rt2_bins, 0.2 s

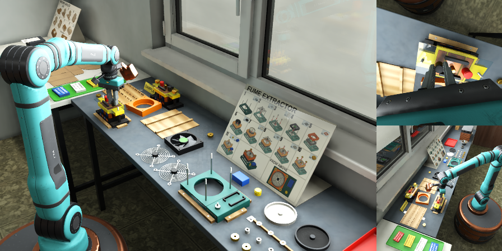R 365 457 102, 0 0 -100, -71 71 0, 20. Base. Camera 180 -1197 894, 27 83 -49, 95 -32 -2

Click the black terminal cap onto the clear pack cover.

0 128 128 125 128 128 128 255 128 128 128
